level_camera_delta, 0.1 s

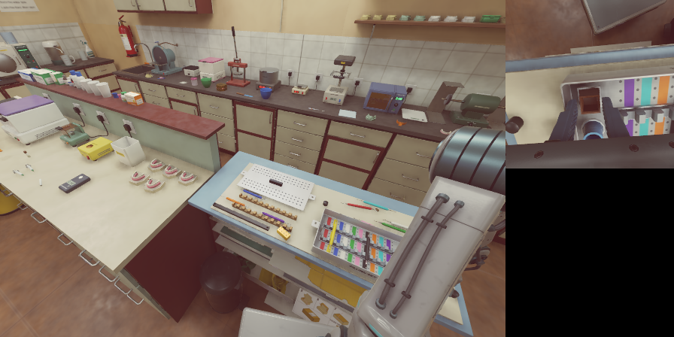R 517 678 251, 0 100 0, -88 0 47, 32. Base. Camera 725, 0 64 77, 100 0 0

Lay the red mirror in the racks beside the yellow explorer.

R500478505500502500500 B500500500
